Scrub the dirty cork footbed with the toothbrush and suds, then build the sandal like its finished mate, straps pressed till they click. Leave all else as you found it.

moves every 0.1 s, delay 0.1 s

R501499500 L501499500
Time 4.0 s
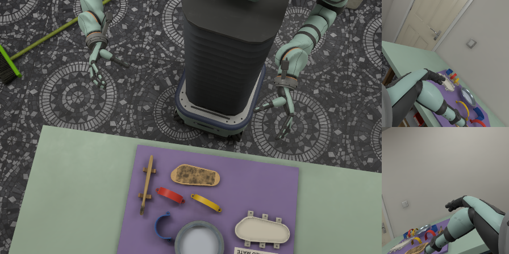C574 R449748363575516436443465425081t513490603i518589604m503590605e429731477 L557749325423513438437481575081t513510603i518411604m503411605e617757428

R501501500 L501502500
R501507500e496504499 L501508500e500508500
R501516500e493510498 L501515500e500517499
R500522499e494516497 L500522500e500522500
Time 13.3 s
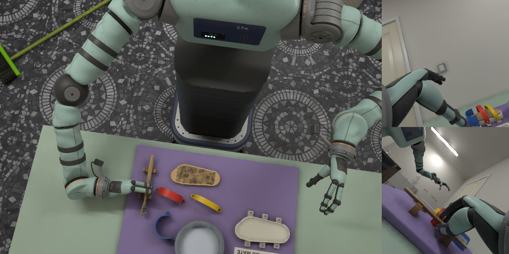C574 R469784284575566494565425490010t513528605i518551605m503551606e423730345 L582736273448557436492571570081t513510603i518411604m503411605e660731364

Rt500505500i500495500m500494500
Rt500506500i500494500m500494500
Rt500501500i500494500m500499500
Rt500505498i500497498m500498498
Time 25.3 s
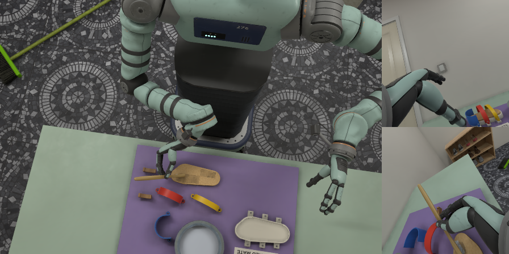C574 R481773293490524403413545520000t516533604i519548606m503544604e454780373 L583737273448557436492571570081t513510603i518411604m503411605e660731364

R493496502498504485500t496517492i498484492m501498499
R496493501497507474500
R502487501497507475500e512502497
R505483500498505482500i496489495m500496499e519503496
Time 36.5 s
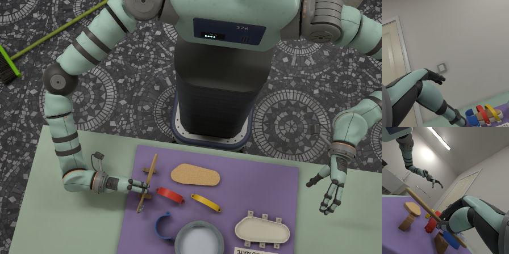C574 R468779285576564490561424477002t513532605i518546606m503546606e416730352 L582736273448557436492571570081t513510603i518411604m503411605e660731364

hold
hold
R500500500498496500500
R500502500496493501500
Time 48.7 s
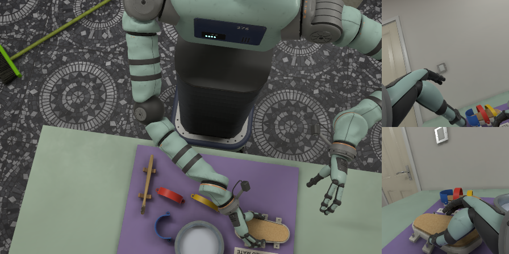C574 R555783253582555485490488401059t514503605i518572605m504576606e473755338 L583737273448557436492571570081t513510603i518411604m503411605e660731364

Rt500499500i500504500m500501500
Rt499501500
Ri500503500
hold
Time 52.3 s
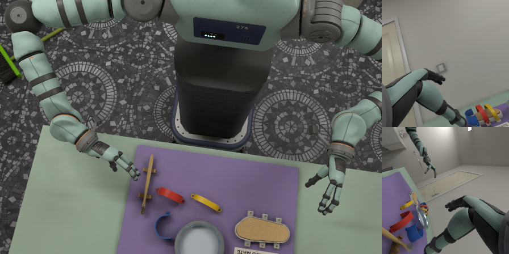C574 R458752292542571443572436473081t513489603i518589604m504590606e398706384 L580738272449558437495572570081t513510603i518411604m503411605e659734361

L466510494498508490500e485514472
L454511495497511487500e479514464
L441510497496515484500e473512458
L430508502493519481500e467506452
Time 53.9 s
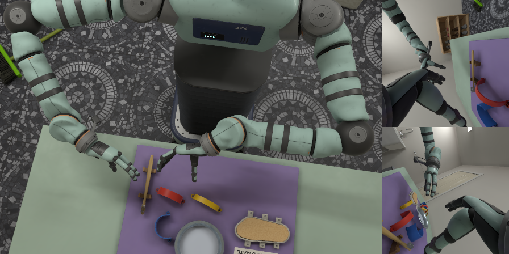C574 R458752292542571443572436473081t513489603i518589604m504590606e398706384 L493754292467558425593507464081t513510603i518411604m503411605e599713306

hold
hold
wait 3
L502498501
hold
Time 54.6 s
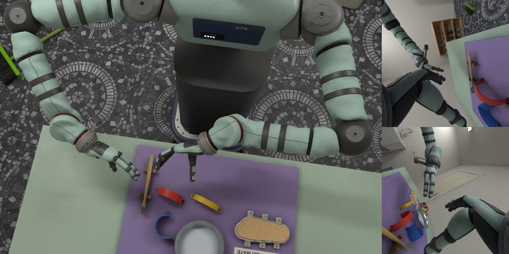C574 R458752292542571443572436473081t513489603i518589604m504590606e398706384 L492754292467557425593505463081t513510603i518411604m503411605e599712306

hold
L501500501
L501507501
L501515501
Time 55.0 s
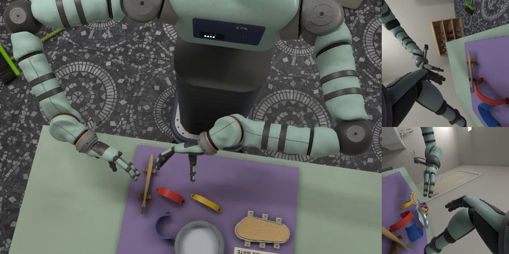C574 R458752292542571443572436473081t513489603i518589604m504590606e398706384 L493755292467557425593505463081t513510603i518411604m503411605e599714306

L501526501
L500534499
L498535493
L496531487
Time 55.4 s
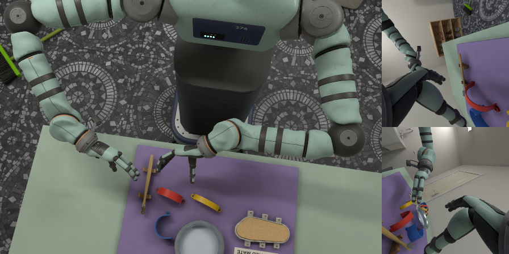C574 R458752292542571443572436473081t513489603i518589604m504590606e398706384 L492768291467557425593505463081t513510603i518411604m503411605e598726308

L495522487
L496514491
L499506495
hold
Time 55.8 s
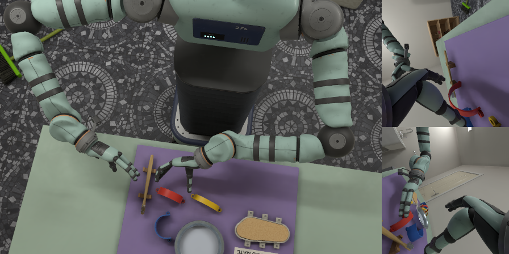C574 R458752292542571443572436473081t513489603i518589604m504590606e398706384 L490777286467557425593505463081t513510603i518411604m503411605e596731309

L501498501
hold
hold
L498504495
L496509490500500499500
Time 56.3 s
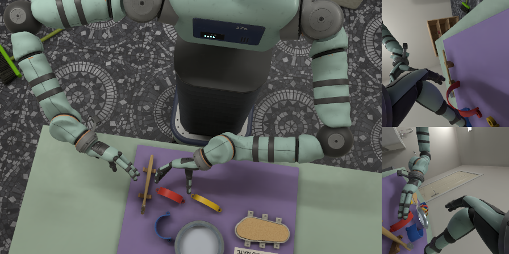C574 R458752292542571443572436473081t513489603i518589604m504590606e398706384 L489778285467557425593505463081t513510603i518411604m503411605e595731309

L496511489
L497510491
L499506495
hold
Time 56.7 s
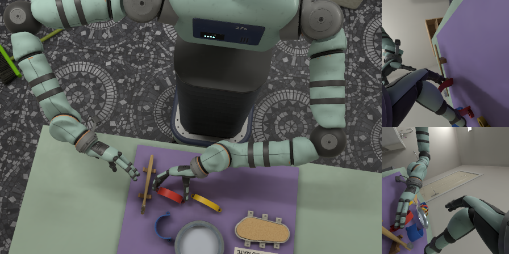C574 R458752292542571443572436473081t513489603i518589604m504590606e398706384 L488783280467558425593504463081t513510603i518411604m503411605e592733309

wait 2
Lt500495501i500505501m500505500
hold
Li500505501m500505500
Lt500494500i500505500m500505500
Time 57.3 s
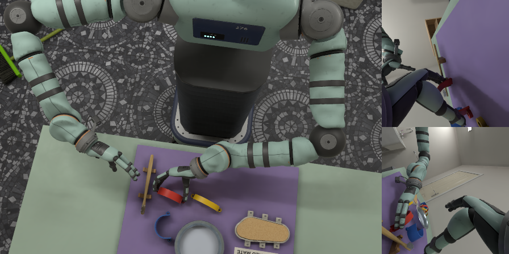C574 R458752292542571443572436473081t513489603i518589604m504590606e398706384 L488783280467558425593504463078t513506604i518416605m503415605e592733309

Li500505500m500505500
Lt500499500i500500499m500505500
Li500499500m500505500
Lm500505500
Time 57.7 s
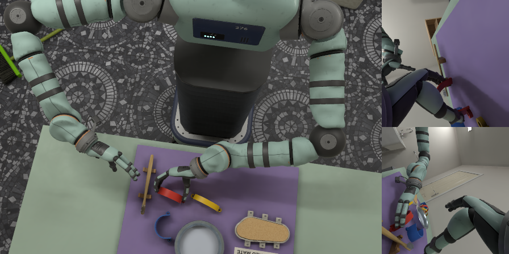C574 R458752292542571443572436473081t513489603i518589604m504590606e398706384 L488783280467557425593504463073t513504604i518418605m504420605e592733309

Lt500493501i500505501m500501500
Lt500486501i500510501m500502500
Lt500480501i500513501m500504500
Lt501480501m500506500
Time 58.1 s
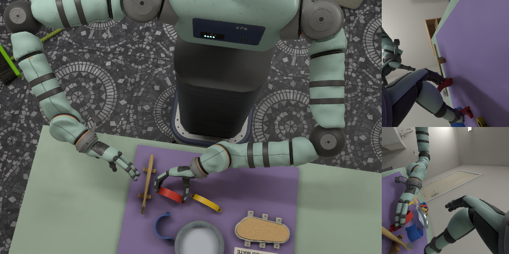C574 R458752292542571443572436473081t513489603i518589604m504590606e398706384 L488783280467557425593504463070t513503604i518419605m503421605e592733309

Li499513501
hold
hold
L501489501
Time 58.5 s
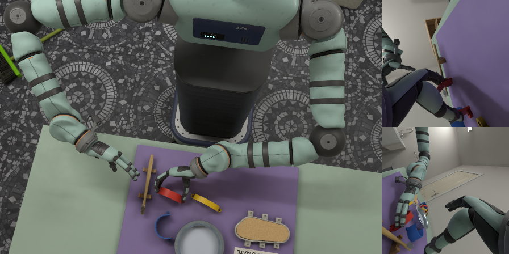C574 R458752292542571443572436473081t513489603i518589604m504590606e398706384 L488783280467557425593504463069t512502604i518419605m503421605e592733309

L502479501500499500500
L510469497500492500500
L520463493500485501500e511482497
L530466490500477501500e513489499
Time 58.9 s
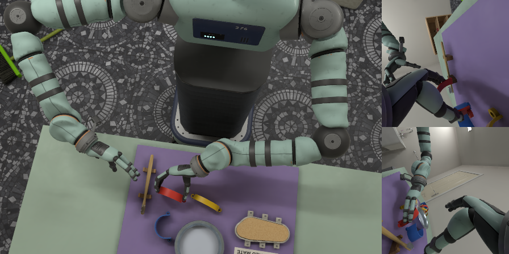C574 R458752292542571443572436473081t513489603i518589604m504590606e398706384 L490773279474558423595504471069t513502604i518419605m503422605e595726307

L537472486500470500500
L540481484500467500500
L541487483500466500500
L542491483500465500500
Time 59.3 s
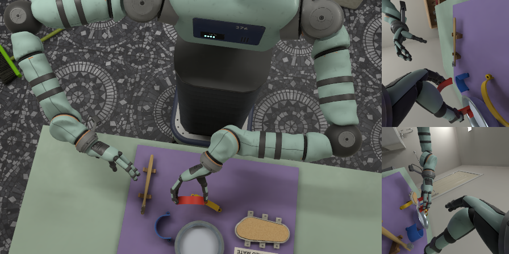C574 R458752292542571443572436473081t513489603i518589604m504590606e398706384 L507763272509558419599505514069t513502604i518419605m503422605e600727308

L542494483499465499500e494514503
L542496482499465499500e492514503
L542497482500465500500e491517504
L542499481500465500500e489519505
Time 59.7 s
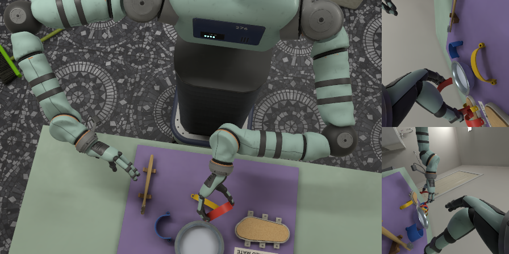C574 R458752292542571443572436473081t513489603i518589604m504590606e398706384 L524761266543558431583504556069t513502604i518419605m503422605e599732309

L542502481499465499500e488520506
L543507481499465499500e487520507
L542513481500466500500e486518507
L536523484500472500500
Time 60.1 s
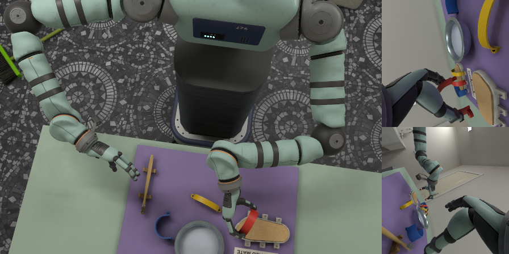C574 R458752292542571443572436473081t513489603i518589604m504590606e398706384 L545763257574558466538505592069t513502604i518419605m503422605e593742313

L528532489500479499500
L517529494500487499500
L508521498
L504511501499499500500
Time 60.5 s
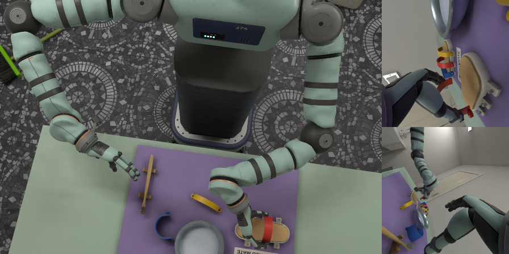C574 R458752292542571443572436473081t513489603i518589604m504590606e398706384 L555775253581558488512504599069t513502604i518419605m503422605e590746315

L502503502
L501500501500500501500
hold
hold
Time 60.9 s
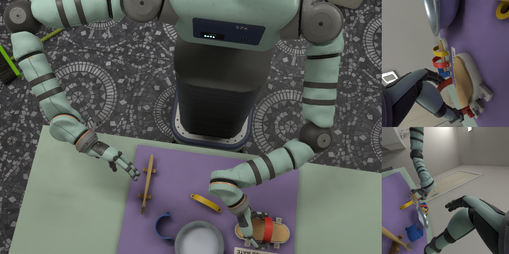C574 R458752292542571443572436473081t513489603i518589604m504590606e398706384 L556777253581558488512505599069t513502604i518419605m503422605e590747315

hold
L501499501
L501502501501500499500
L500504500501500498500
L500503500
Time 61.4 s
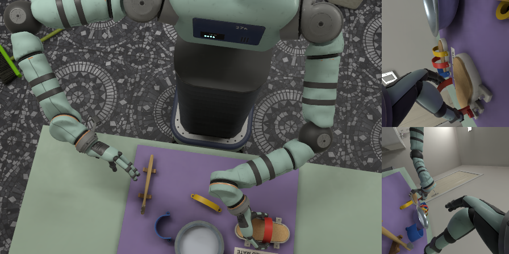C574 R458752292542571443572436473081t513489603i518589604m504590606e398706384 L556778252581557488512504599069t513502604i518419605m503422605e589747315

L500503501
L501503501
L502503501
hold
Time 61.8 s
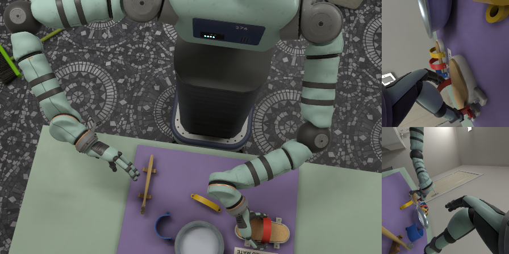C574 R458752292542571443572436473081t513489603i518589604m504590606e398706384 L555780252582557488512503599069t513502604i518419605m503422605e588747315

hold
hold
L501497501
L501495501
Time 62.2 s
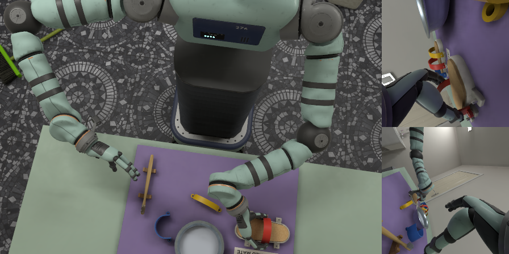C574 R458752292542571443572436473081t513489603i518589604m504590606e398706384 L556780252582557488512503599069t513502604i518419605m503422605e588747315

L501495501501500500500
L501497501502501500500
L501499501503501500500
L501500501
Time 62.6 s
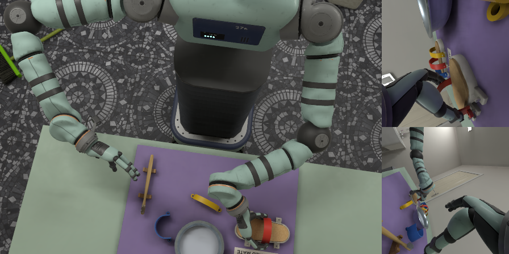C574 R458752292542571443572436473081t513489603i518589604m504590606e398706384 L556779252582557489513502599069t513502604i518419605m503422605e589747315

L501502501
L501503502e499497498
L501502502
L501500501
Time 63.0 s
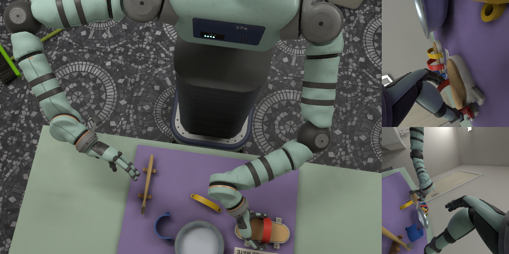C574 R458752292542571443572436473081t513489603i518589604m504590606e398706384 L556781252582557489513500599069t513502604i517419605m503421605e589746314

hold
hold
L501500501t501471499i500521501m501509500
L501501501t503455493i500532498m501515499
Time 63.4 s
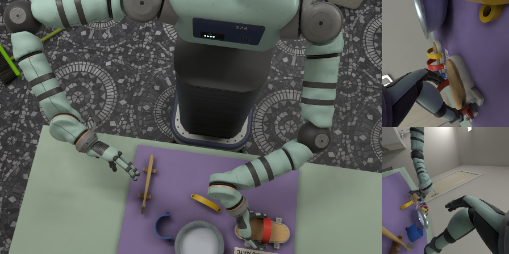C574 R458752292542571443572436473081t513489603i518589604m504590606e398706384 L556781252582557489513500599069t512502604i517419605m503422605e588746314

L501503501t504450490i500535497m501517498
L501505501i500535496
L502507501t505450489
L502509501
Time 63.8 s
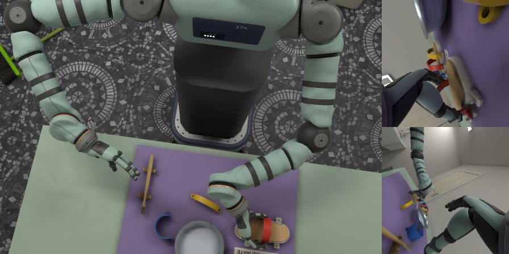C574 R458752292542571443572436473081t513489603i518589604m504590606e398706384 L555781252582557489513501599067t510501605i517420605m502422605e588746315

L502511501t507450489
L503512501
L503513500
hold
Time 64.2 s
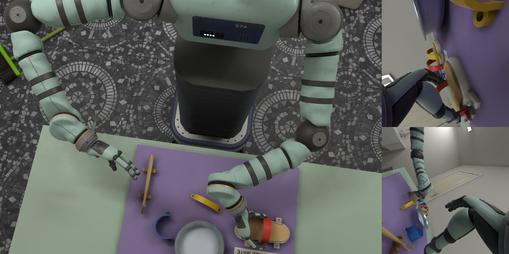C574 R458752293542570443572436473081t513489603i518589604m504590606e398706383 L555782252582556488512503599068t506501604i515420605m500421605e587746315

Lt509450489i502534496m503517498
hold
hold
L504511501
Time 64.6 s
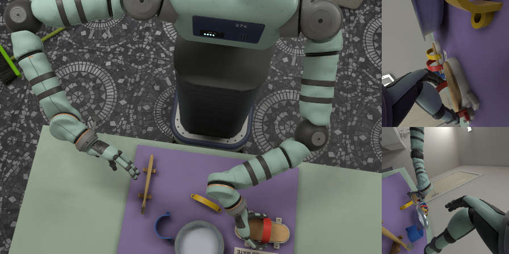C574 R458752293542571443572436473081t513489603i518589604m504590606e398707383 L555782252582556488512503599068t504501604i514420605m499422605e587746315

L504513501
L504515501
L504516501
L504517500
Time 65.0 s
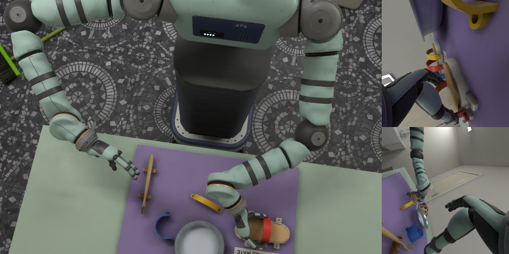C574 R458752293542570443572436473081t513489603i518589604m504590606e398706383 L555783252582556488512504599068t502500603i513419605m498421605e587747315

L501501498500500500500
hold
L502503498
hold
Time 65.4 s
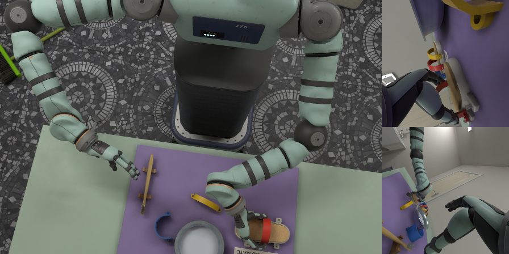C574 R458752292542571443572436473081t513489603i518589604m504590606e398706383 L555782252583555487512506599067t503501603i515420605m501422605e586747315

hold
hold
L503503501504501501500t508458495i501527499m502514499
L504502502505501502500t503484501i501510501m501505500
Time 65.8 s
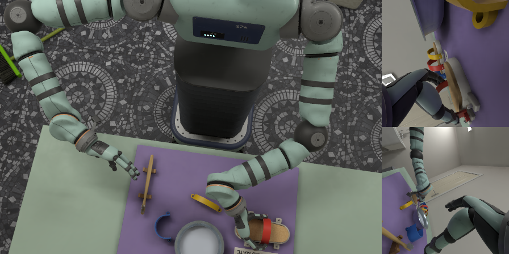C574 R458752292542571443572436473081t513489603i518589604m504590606e398706384 L555782252583555487512505599067t504501604i515420605m501422605e587747315

L504501502505501502500t499500500i500499500m500499500
L504501502505501501500t499501500m500499500
L504501502503501501500t499501500i500499500m500499500
Lt499501500i500499500m500498500
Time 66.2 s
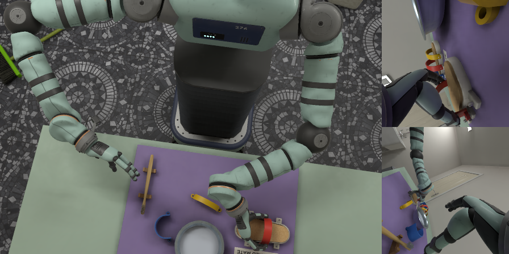C574 R458752292542571443572436473081t513489603i518589604m504590606e398706384 L556782252581557490513499599073t504504603i515418605m500419605e589747315

L502498502501500505500t501503500i500495500m501494500
L502498501502500510500t505507499i502493499m502491500
L503498501503501514500t507505500i502496500m502494501
L503498501503501516500i502499500m502498500
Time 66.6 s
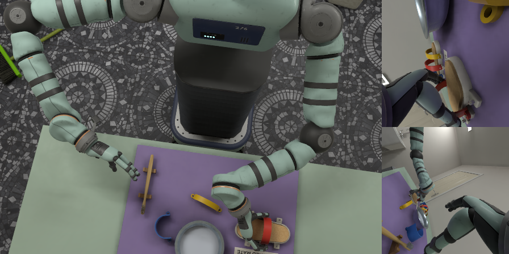C574 R458752292542571443572436473081t513489603i518589604m504590606e398706384 L556782252575566491514498599081t507508603i516412604m502412605e593746315

L504498500502500517500t504500500e519495500
L504498500502500518500
L503498501503501518500t502500500
L503498501503501518500
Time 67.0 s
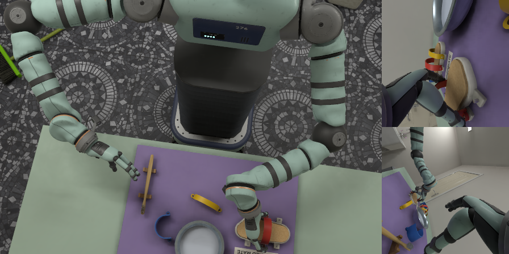C574 R458752292542571443572436473081t513489603i518589604m504590606e398706384 L556783252555583493515498599081t512509603i517411604m503412605e602745316

R501499501 L504498500503500518500
L504498500502500517500
L504498500502500514500
L503499501502500511500
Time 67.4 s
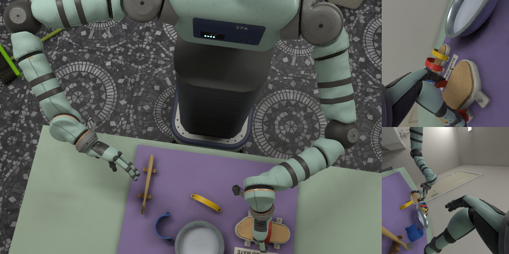C574 R458752292542571443572436473081t513489603i518589604m504590606e398706384 L557783252532595496517498599081t513510603i517411604m503412605e610745318

L501499501501500506500
L501499501500500502500
hold
hold
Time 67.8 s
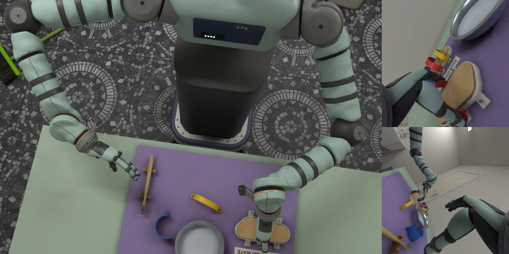C574 R458752292542571443572436473081t513489603i518589604m504590606e398706384 L557783252525597498517498599081t513510603i517411604m503412605e612746318

L501498501
hold
hold
hold
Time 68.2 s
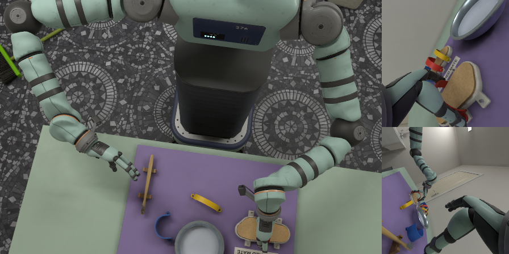C574 R458752292542571443572436473081t513489603i518589604m504590606e398706384 L557782252525597498517498599081t513510603i517411604m503412605e612746318

hold
hold
hold
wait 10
L501496501498501500500
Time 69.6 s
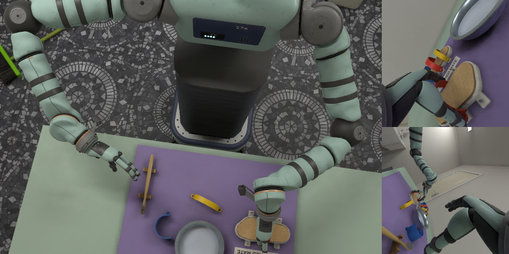C574 R458752292542571443572436473081t513489603i518589604m504590606e398706384 L557783252525597498517498599081t513510603i517411604m503412605e612746318

L501493502497501499500
L501494502
hold
hold
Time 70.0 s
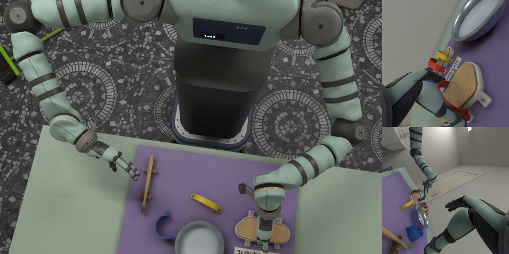C574 R458752292542571443572436473081t513489603i518589604m504590606e398706384 L557781252526596495518500598081t513510603i517411604m503412605e612745319

hold
Lt500498501i500502501m500501501
Lt500490501i500508501m500506500
Lt500491501i500507501
Li501505500
Lt500501500i500499500m500505500
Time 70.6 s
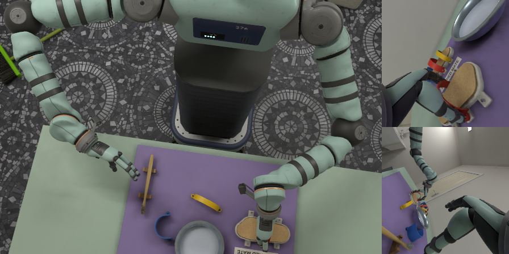C574 R458752292542571443572436473081t513489603i518589604m504590606e398706384 L557781252526596495518500598074t513503604i517417605m503417605e612745319

Li500499500m500506500
Lt500494501i500504501m500501501
Lt500485501i500509501m500501500
Lt500479501i500512501m500504500
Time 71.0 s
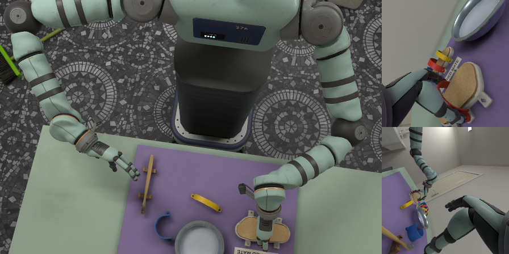C574 R458752292542571443572436473081t513489603i518589604m504590606e398706384 L557781252526596495518500598073t513504604i518418606m503418605e612745319

Lt500480501i500512501m500506500
hold
hold
Lt501475499i499516501m500508500
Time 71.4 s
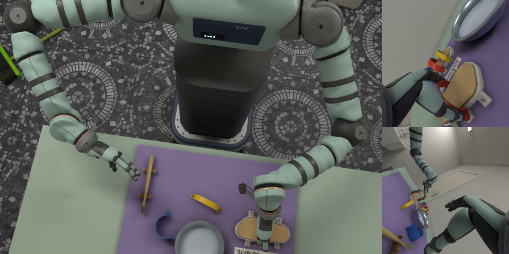C574 R458752292542571443572436473081t513489603i518589604m504590606e398706384 L557781252526596495518500598071t513502605i518418605m503418605e612745319

L500500501t502459495i499527500m500514500
L500501501t503450490i499534498m501518499
L501503501t504450489
L501506501
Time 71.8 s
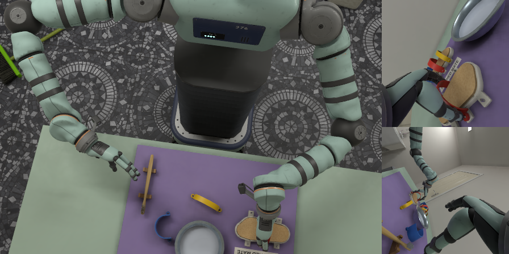C574 R458752292542571443572436473081t513489603i518589604m504590606e398706384 L557781252526596495518501598070t512501605i517419605m503419605e612746319

L501508500i500534497
L501510500
L502512500
L502514500
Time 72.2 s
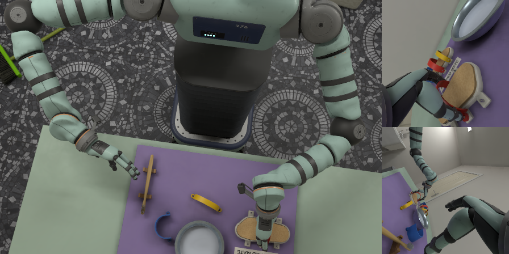C574 R458752293542571443572436473081t513489603i518589604m504590606e398706384 L557781252526596494517501598070t511501604i517419605m503419605e611746319

hold
hold
L502508501t503463496i500524500m501512500
L502505501t501489501i500507501m500504500
